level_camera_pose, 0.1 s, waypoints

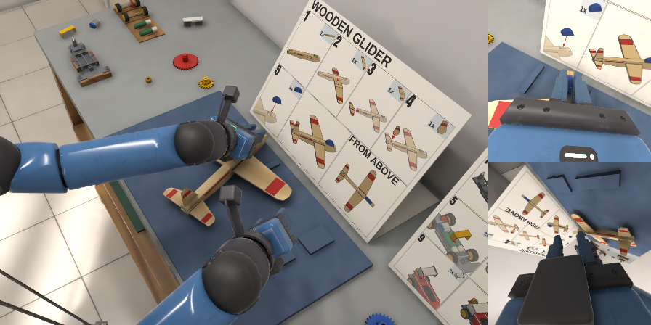R 51 680 446, 29 58 76, -82 57 -11, 31. L 25 752 717, 50 57 65, 79 2 -62, 14. Base. Camera 811, 0 76 65, 100 0 0
R513670362529558576418557489031 L506688429550557565579502438014 B500500500

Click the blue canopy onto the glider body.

R513670362529557577419557488031 L506688429549558565579501439026
